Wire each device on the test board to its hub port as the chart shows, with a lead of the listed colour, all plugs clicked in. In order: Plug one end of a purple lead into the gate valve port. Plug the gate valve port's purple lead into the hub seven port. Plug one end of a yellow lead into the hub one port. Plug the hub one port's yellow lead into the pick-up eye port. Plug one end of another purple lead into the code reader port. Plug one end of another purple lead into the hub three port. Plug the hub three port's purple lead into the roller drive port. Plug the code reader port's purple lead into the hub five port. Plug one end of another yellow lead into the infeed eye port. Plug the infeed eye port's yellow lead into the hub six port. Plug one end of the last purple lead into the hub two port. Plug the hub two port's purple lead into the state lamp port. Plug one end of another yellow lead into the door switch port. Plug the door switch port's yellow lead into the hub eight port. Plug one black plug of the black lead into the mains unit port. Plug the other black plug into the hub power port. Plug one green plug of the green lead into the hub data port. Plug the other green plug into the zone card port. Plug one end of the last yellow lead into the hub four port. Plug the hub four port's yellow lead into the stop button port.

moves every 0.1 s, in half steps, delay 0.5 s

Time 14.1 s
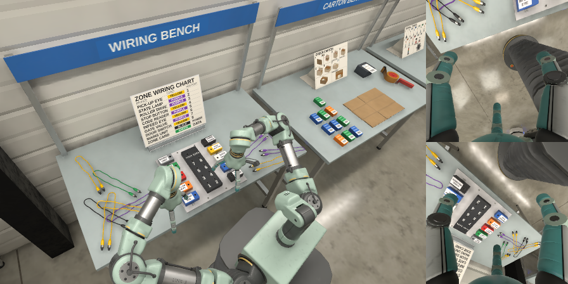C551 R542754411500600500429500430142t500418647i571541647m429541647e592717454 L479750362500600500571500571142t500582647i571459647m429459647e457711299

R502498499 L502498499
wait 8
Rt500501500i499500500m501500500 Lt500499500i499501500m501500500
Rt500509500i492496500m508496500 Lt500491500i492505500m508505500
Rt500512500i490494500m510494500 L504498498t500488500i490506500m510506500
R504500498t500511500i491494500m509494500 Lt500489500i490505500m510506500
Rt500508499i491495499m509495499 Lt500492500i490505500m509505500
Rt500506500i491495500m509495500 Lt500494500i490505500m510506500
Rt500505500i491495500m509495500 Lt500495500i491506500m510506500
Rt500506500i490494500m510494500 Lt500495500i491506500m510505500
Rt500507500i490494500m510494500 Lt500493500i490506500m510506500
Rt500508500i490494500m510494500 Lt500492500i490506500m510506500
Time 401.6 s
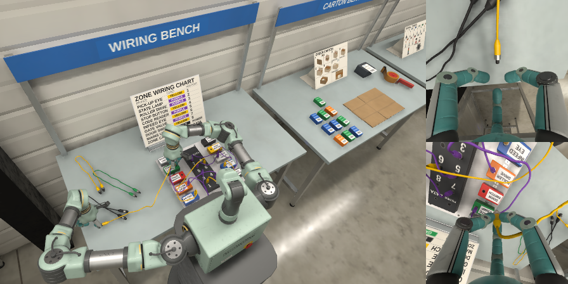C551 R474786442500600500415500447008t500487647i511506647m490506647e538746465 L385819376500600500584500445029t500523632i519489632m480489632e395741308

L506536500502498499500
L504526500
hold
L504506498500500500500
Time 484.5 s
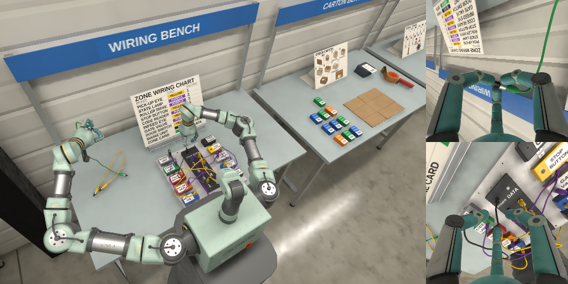C551 R489793486500600500571500430035t500475647i522513647m478513647e559742471 L388728446505539592419556481013t500515632i511494632m487492632e395736328

L506418498t500493496i499501500
L506418498m507509494
L506420498
L504430498
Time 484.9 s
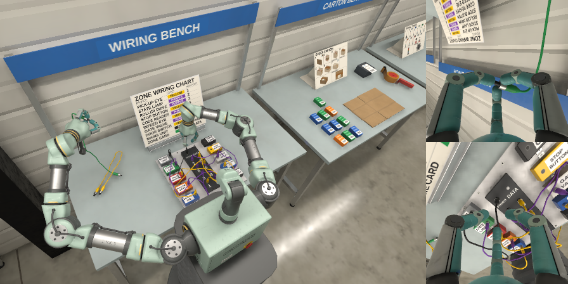C551 R489793486500600500571500430035t500475647i522513647m478513647e559742471 L387715446505536593419556482013t500515632i511494632m487492632e396730331

L504444498
L504464500
hold
Li500501499m507508494
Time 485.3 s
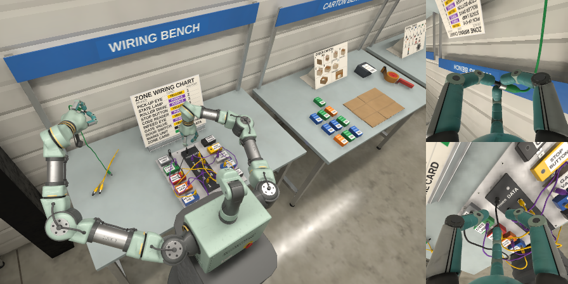C551 R489793486500600500571500430035t500475647i522513647m478513647e559742471 L388702446505536593419556483013t500515632i511494632m487493632e398722336

Lt500494496
L504496498
Lt500493495
Li499501500
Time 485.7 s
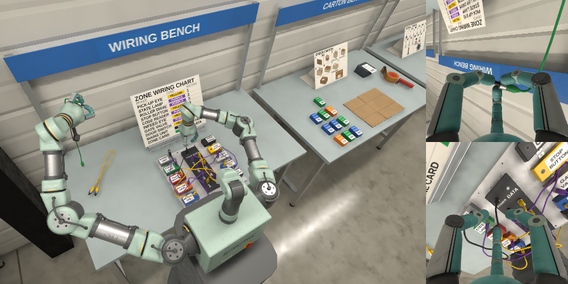C551 R489793486500600500571500430035t500475647i522513647m478513647e559742471 L388695446505536593419556482013t500515632i511494632m487493632e400717338

Lt500492495m508509493
Li498501499
hold
L506496498
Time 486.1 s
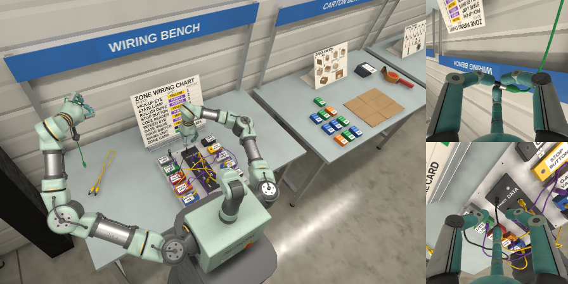C551 R489793486500600500571500430035t500475647i522513647m478513647e559742471 L387695446505536593419556482013t500515632i511494632m487492632e400717338

L507496497
Lt500493495i499501500
hold
hold
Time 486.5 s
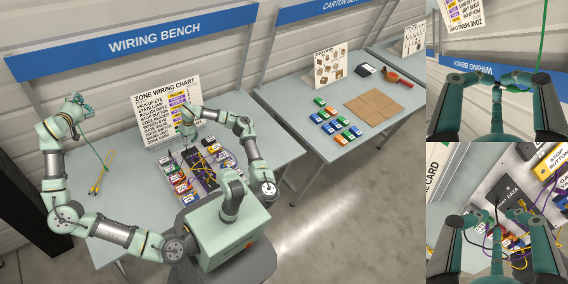C551 R489793486500600500571500430035t500475647i522513647m478513647e559742471 L387695446505536593419556482013t500515632i511494632m487492632e400717338

hold
hold
hold
hold
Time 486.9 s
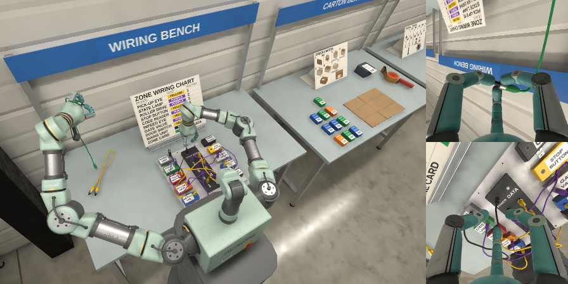C551 R489793486500600500571500430035t500475647i522513647m478513647e559742471 L388695446505536593419556482013t500515632i511493632m487492632e400717338

hold
L508496492498500501500
L515496483497502499500
L531494459496506500500
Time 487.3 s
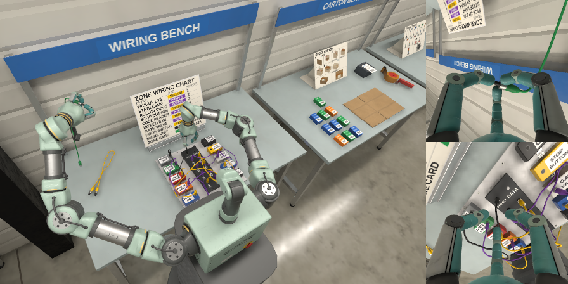C551 R489793486500600500571500430035t500475647i522513647m478513647e559742471 L388695446505536593419556482013t500515632i511493632m487492632e400717338

L547492435493508499500
L563490411490512498500
L574490396490514496500t500493496m507508494
L580490389487516495500t500493495i498502499m508509493
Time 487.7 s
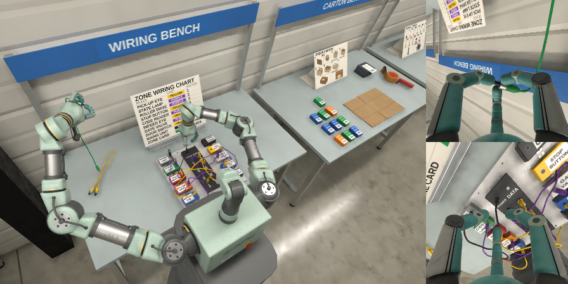C551 R489793486500600500571500430035t500475647i522513647m478513647e559742471 L388695446505537593419556482013t500515632i511493632m487492632e400717338

L581492386487516495500t500492495i497502498m509510492
L581492386487516495500t500491494i496503497m510510491
L581492386487516495500m509510492
L581492386487516495500i497502498e504498438
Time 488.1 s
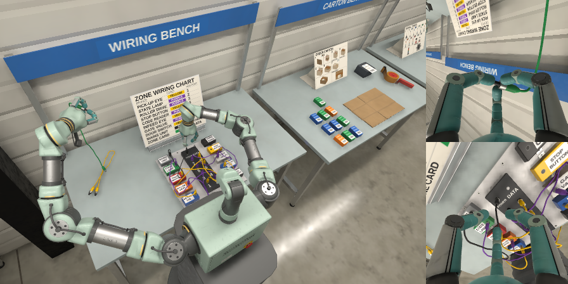C551 R489793486500600499572500430035t500475647i522513647m478513647e559742471 L396694434510540591419557484013t500515632i511493632m487492632e399717329

L581492386487516495500e506498441
L581490386487516495500e507498445
L581492388487516495500e508500451
L577498394488516496500e507504454
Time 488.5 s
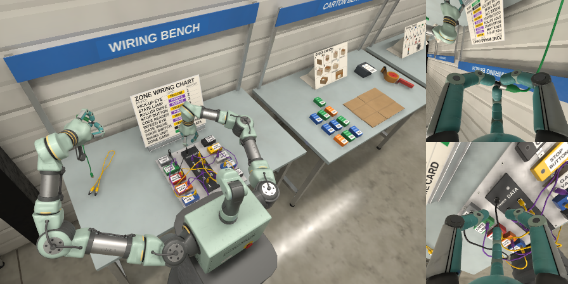C551 R489793486500600500571500430035t500475647i522513647m478513647e559742471 L407693419517545588420558486012t500515632i510494632m487493632e399718320

L570508404488514496500
L553526428490512498500
L537542452i498502499
L520544474
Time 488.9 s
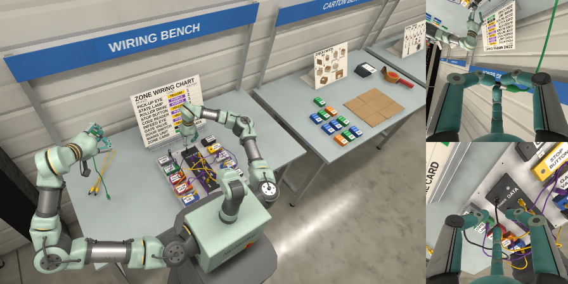C551 R489793486500600500571500430035t500475647i522513647m478513647e559742471 L420693400527550582421560489012t500515632i510494631m487493632e400718308

L511536489t500494496i501500501m506508495
L505520496
hold
Lm507508494
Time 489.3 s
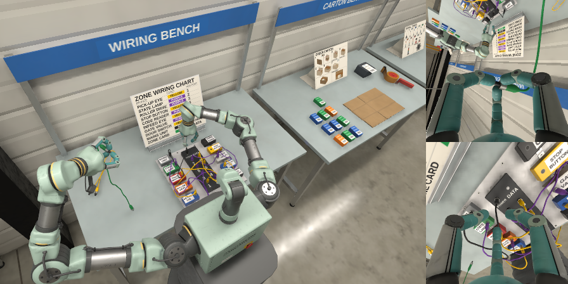C551 R490793486500600500571500430035t500475647i522513647m478513647e559742471 L429695388532554578421561491012t500515632i510494631m487493632e401719303

hold
hold
L504504498
L504516498
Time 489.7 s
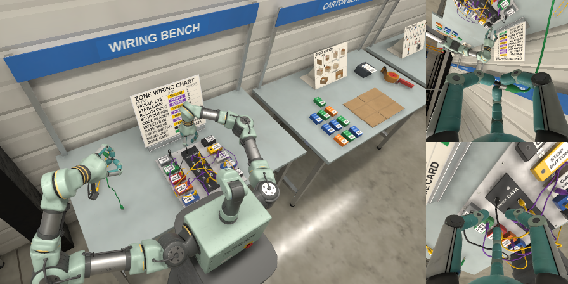C551 R489793486500600500572500430035t500475647i522513647m478513647e558742471 L430701386533554577421561491013t500515632i511493632m487493632e400724299

L504542500
L504570500
R503496497 L504598500501502502500
R501496493499496503500 L508616503500506506500t500493496i499501499
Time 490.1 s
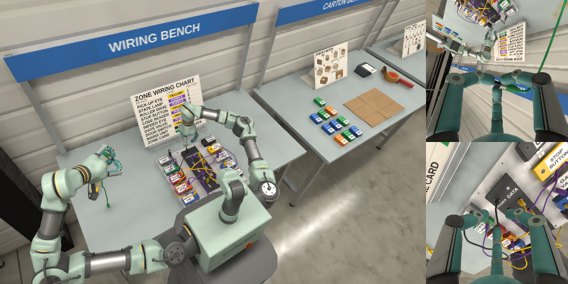C551 R489793486500600500571500430035t500475647i522513647m478513647e559742471 L430701386533554577421561491013t500515632i511493633m487492632e400724299

R494490474495486509500 L514630514503520518500
R484482450491470519500 L522636528505536533500
R469470415484448535500 L531644543510554550500
R457462386481430549500 L538648556513568562500
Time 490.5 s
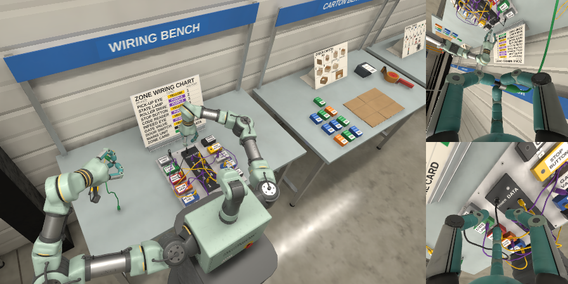C551 R489793486500600500571500430035t500475647i522513647m478513647e559742471 L430708386533554577421561491013t500515632i511494633m487492632e400727296

R449454365482418562500e526562505 L543652562517578567500t500492495i498501498m508509493e482510551
R444452354485414569500 L545654566519584568500i497502497m509510492
R442450351490414576500 L545654566521588565500t500491494i496503497m510510491
R442450349496416580500 L545654566523592562500m510511491
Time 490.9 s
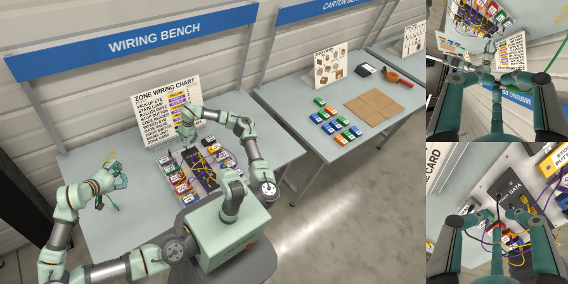C551 R487791480493600495579503439035t500475647i522513647m478513647e561743472 L432730389537557573413550505013t500515632i511494632m487492632e401737290

R442452349502420584500 L545654566524594557500i496502498
R441458351506424586500 L543654567527594554500
R437474364510432587500 L543652567529594549500e485536621
R439490385512442582500 L541646563529592544500m509511492
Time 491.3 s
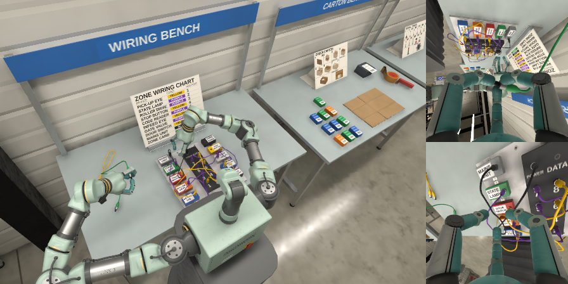C551 R478785459467592478593528477035t500475647i522513647m478513647e564752472 L438754399544566561412516546012t500515632i511494631m487492632e398739298

R451502419511460563500 L537624552525578535500
R466508449507476543500 L529594540521562526500
R483506475504488524500 L521558524513538516500i497501499
Lt500493495i499500500m508509493
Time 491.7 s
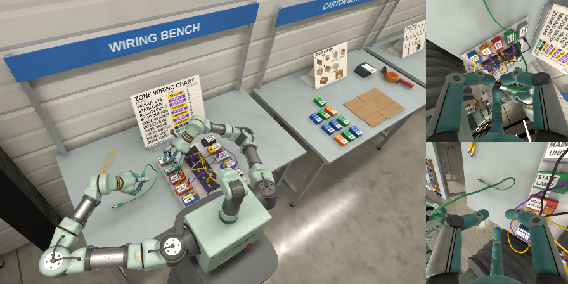C551 R469778438445575463578562510035t500475647i522513647m478513647e564762471 L444776408550572548440489579012t500515632i510494631m487492632e395742310

Lt500494496i501500501m506508495
hold
R502498499 Lt500493496m507508494
Li499500500
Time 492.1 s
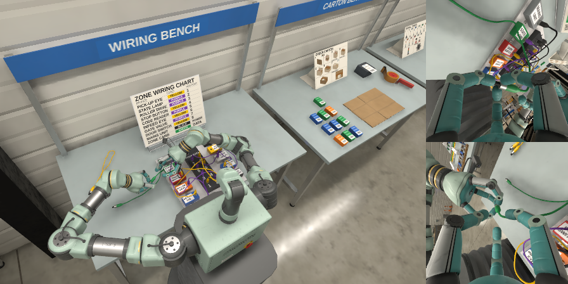C551 R460779425433557452549582529035t500475647i522513647m478513647e560778467 L449796416554576535482469594012t500515632i510494631m487493632e394749329

hold
hold
hold
R501500497
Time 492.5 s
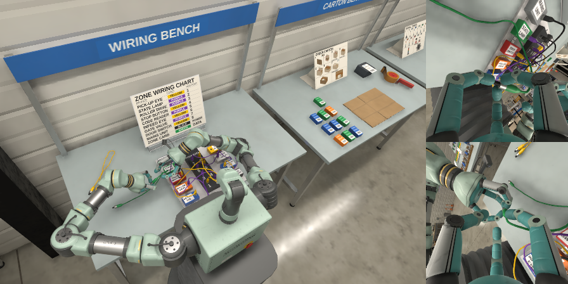C551 R460779424432555452547583529035t500475647i522513647m478513647e561779466 L450797417554577535485468594013t500515632i512494632m487492632e394749330

R498506494
R491518489502500499500
R484532483504502498500
R478542479
R478546479
R483544481
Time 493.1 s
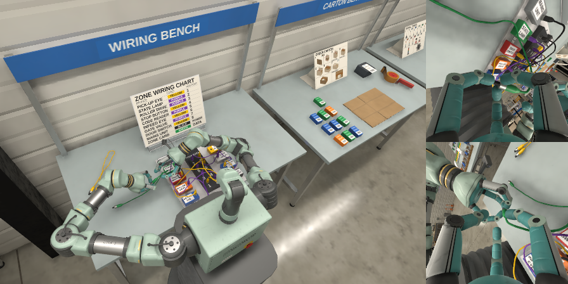C551 R459779424432555452547583529035t500475647i522513647m478513647e560779466 L450797417554577535485468594013t500515632i511493633m487492632e394749330

R488538488 Lt500494496i499500499m506508495
R494528492
R498518494
R501508497
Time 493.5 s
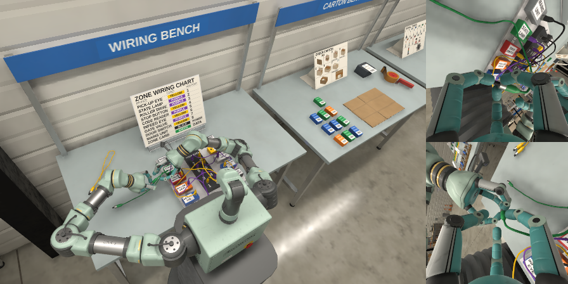C551 R457783423432556453547583530035t500475647i522513647m478513647e559781465 L450797417554577535485468594013t500515632i511493633m487492632e394749330

Li499501499m507509494
hold
Rt500504500i496497500m504498500
Rt500505500i495497500
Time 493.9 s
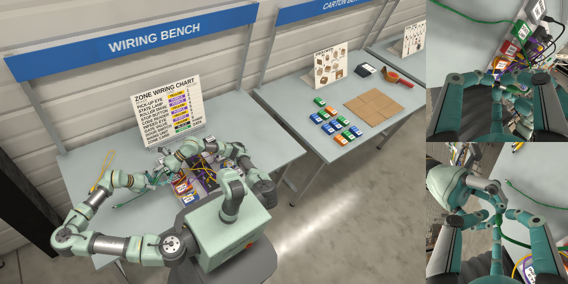C551 R454790420432556453548583530035t500475647i522513647m478513647e557785463 L450797417554577535485468594013t500515632i511493632m487492632e394749330

Rt500505500i495497500m504497500
Rt500505500i495497500m504497500
Rt500505500i495497500m504497500
Rt500505500i495497500m505498500
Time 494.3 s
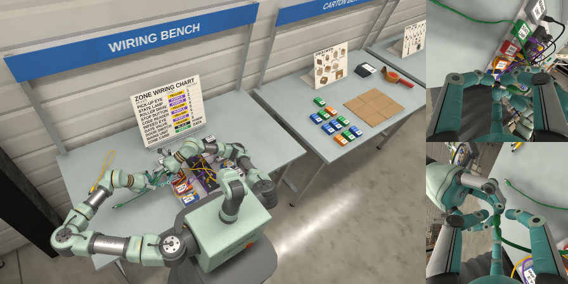C551 R454791420432556453548583530034t500475647i522513647m478513647e557785463 L450797417554577535485468594013t500515632i511494632m487492632e394749330

Rt500505500i495497500m505498500
Rt500505500i495497500m505498500
Rt500503500i495497500m505497500
Rt500501499i497499498m502499499
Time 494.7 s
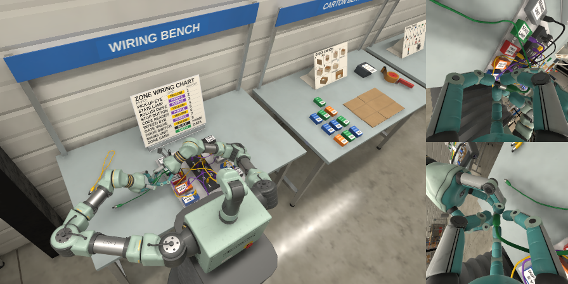C551 R454791420432556453548583530022t500481647i516509647m483509647e557785463 L450797417554577535485468594013t500515632i511494632m487492632e394749330

Rt500508496i490494493m509494494
Rt500514492i482490488m517490489
Rt500518490i478487484m521488485
Ri478488485 L502498499
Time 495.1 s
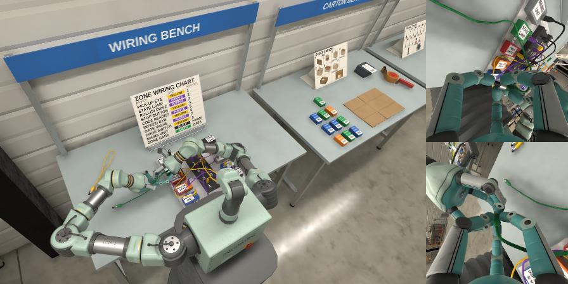C551 R454791420432556453548583530012t500486647i512507648m488508647e557785463 L450797417554577535485468594013t500515632i511494632m487492632e394749330

hold
hold
hold
hold
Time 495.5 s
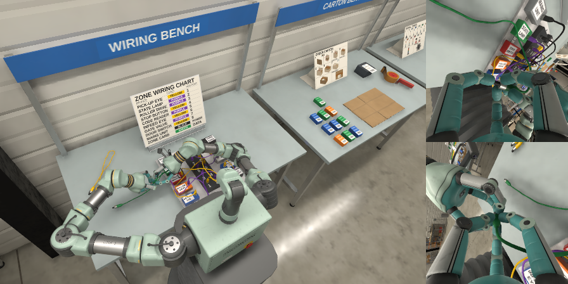C551 R454791420432556453548583530009t500487646i510506646m489507646e557785463 L450797417554577535485468594013t500515632i511494632m487492632e394749330

Lt500492495i497501499m509510492
Lt500491494i496501498m510511491
Li495502497
Lm509511492
Lt500493495i498500499m507510493
Lt500494496i500499500m506509494
Li500499501m506508495
Lt500495497i499500500m505506496
Lt500498499i499500500m502502499
Lt500501500i500500499m499500500
Lt500502500i502499500m498499500
